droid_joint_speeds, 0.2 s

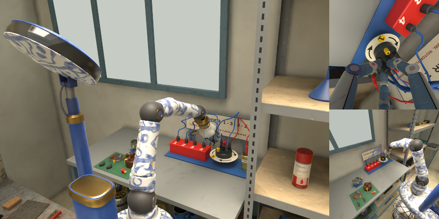R joints -16 19 -25 97 8 34 -13, 635 -55 185, 52 -10 -85, 85 6 52, 13, tips 0 -14 146, 13 6 146, -13 7 146. Torso joints 479. Base. Camera -582 -553 879, 78 52 -36, 53 -84 -5

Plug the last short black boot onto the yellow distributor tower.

[0.14, 0.29, -0.01, -0.23, 0.74, -0.26, -0.26, 1.00, 0.000, 0.000, 0.000, 0.000, 0.000, 0.000, 0.000, 0.000, 0.000, 0.000, 0.000, 0.000, 0.00]
